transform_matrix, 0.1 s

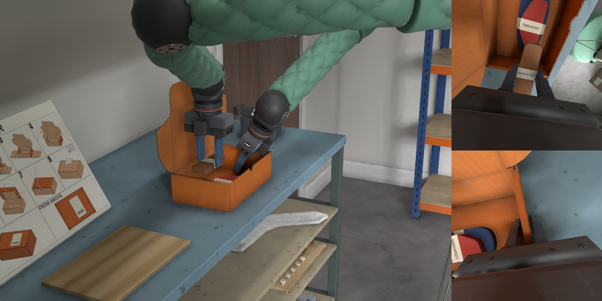R 777 91 23, 49 6 -87, 25 -97 7, 23. L 699 294 118, 0 0 -100, -97 -24 0, 36. Base. Camera -385 1430 724, 63 -69 -35, -75 -67 -2
right matrix: 0.836 0.245 0.492 0.777 0.249 -0.967 0.059 0.091 0.490 0.073 -0.869 0.023; gripper: 0.023
left matrix: 0.242 -0.970 -0.001 0.699 -0.970 -0.242 0.004 0.294 -0.004 0.000 -1.000 0.118; gripper: 0.036
base: 0.000 0.000 0.000

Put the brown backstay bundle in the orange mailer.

right matrix: 0.831 0.246 0.499 0.778 0.248 -0.967 0.062 0.090 0.498 0.072 -0.864 0.019
left matrix: 0.244 -0.970 0.004 0.720 -0.970 -0.244 0.000 0.235 0.001 -0.004 -1.000 0.108; gripper: 0.000
